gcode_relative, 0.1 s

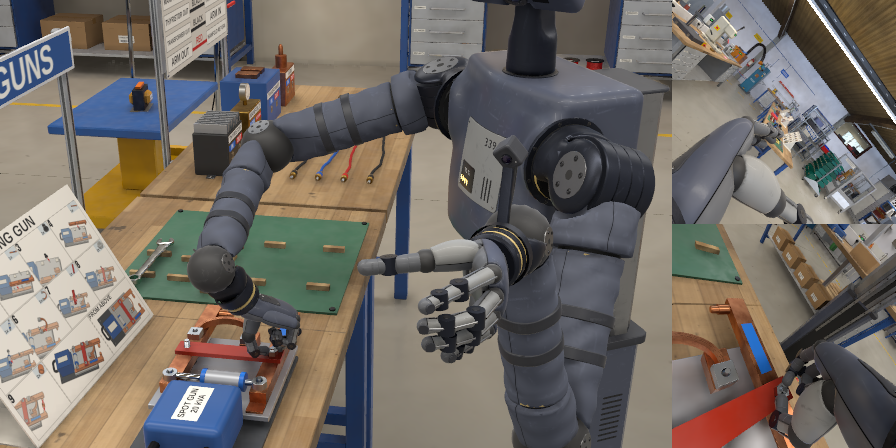R 421 -124 56, 0 0 -100, -99 -15 0, 4, tips 18 32 107, 19 60 109, 7 44 66, -10 40 59, -21 41 53. L 461 489 501, 100 7 4, 8 -99 -11, 96, tips 15 12 123, 21 -106 124, 4 -106 125, -13 -107 122, -28 -104 102. Base. Camera 737 1124 872, -30 -86 -41, -95 33 -1

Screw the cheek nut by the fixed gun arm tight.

T1 G91 G1 X0.6 Y0.4 Z-0.1 A-0.1 B0.0 C-10.5 S0.0
T1 M100 (middle) 0.0 0.0 -1.4
